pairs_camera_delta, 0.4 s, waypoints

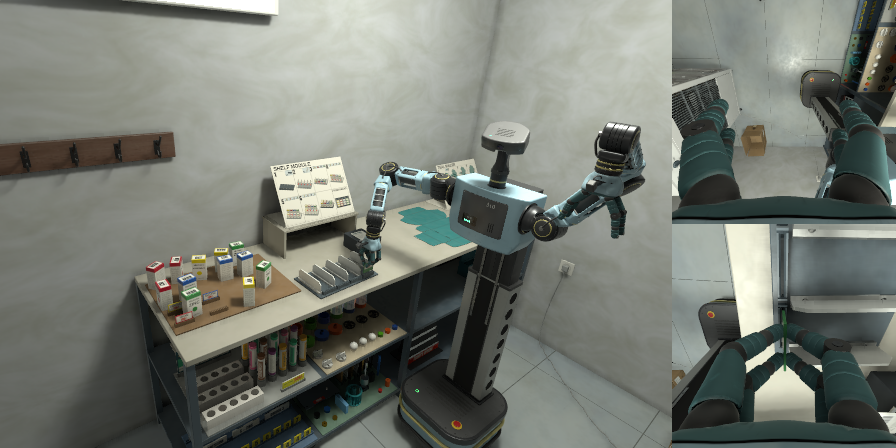R 147 175 1835, -8 90 43, -66 -37 65, 0, tips 19 -6 130, 19 7 131, -19 7 130, -19 -6 130. L 660 -4 1067, -6 91 41, -61 -36 71, 112, tips 19 66 131, 19 -66 131, -19 -66 131, -19 66 131. Base. Camera 969, 6 -91 -40

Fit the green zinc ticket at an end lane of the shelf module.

R: position x=-1 y=+20 z=+9 rotation rx=+0.4 ry=-0.1 rz=+0.2 thumb thumb_x=+0 thumb_y=+17 thumb_z=-9 index index_x=+0 index_y=-29 index_z=-20 middle middle_x=+0 middle_y=-28 middle_z=-20 ring ring_x=+0 ring_y=+27 ring_z=-18 | L: position x=+0 y=+0 z=+0 | base forward=+0 left=+0 turn_left=+0.0
